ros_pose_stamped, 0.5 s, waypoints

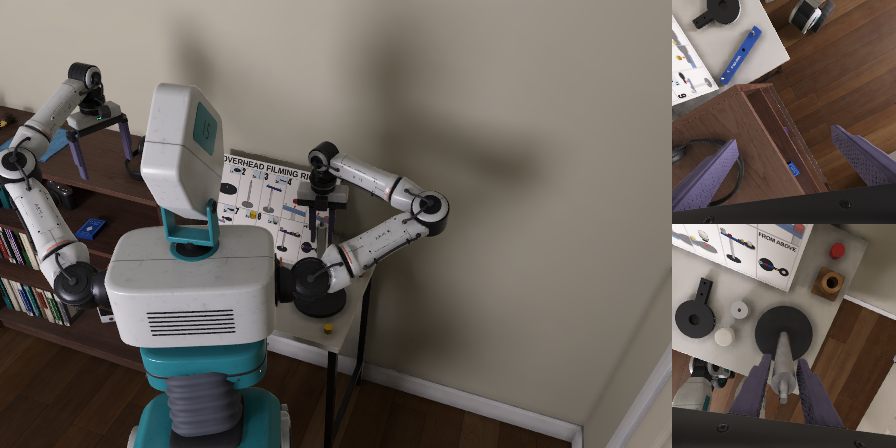R 341 -289 960, 0 0 -100, -18 -98 0, 35. L 529 300 1088, 0 0 -100, -71 70 0, 128. Base. Camera -838 -190 1929, 78 -9 -61, -9 -100 4
right_pose: {position: {x: 0.3406, y: -0.2892, z: 0.9600}, orientation: {x: 0.996, y: -0.090, z: -0.002, w: 0.001}}
right_gripper: {position: 0.0355}
left_pose: {position: {x: 0.5294, y: 0.3004, z: 1.0879}, orientation: {x: -0.386, y: 0.923, z: 0.000, w: 0.002}}
left_gripper: {position: 0.1280}
base: {forward: 0.0000, left: 0.0000, turn_left: 0.000}

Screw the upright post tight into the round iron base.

right_pose: {position: {x: 0.3407, y: -0.2899, z: 0.9594}, orientation: {x: 0.902, y: 0.432, z: 0.000, w: 0.001}}
left_pose: {position: {x: 0.5294, y: 0.3002, z: 1.0881}, orientation: {x: -0.385, y: 0.923, z: 0.000, w: 0.003}}
base: {forward: -0.0001, left: 0.0000, turn_left: 0.000}
